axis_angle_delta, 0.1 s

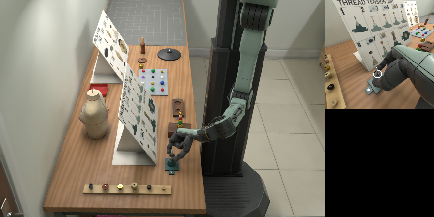R 361 -336 63, 31 -53 -79, -86 -51 0, 18, tips 19 29 148, 20 81 150, 8 53 82, -13 50 73. Base. Camera 1485 -431 1163, -79 3 -61, 3 100 2

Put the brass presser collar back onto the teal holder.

position: -0.1 0.2 0.5; gripper: 1.8; thumb: 0.0 0.0 0.0; index: -0.1 0.2 -0.1; middle: 0.0 0.0 0.5; ring: 0.0 -0.1 0.5
base: 0.0 0.0 0.0
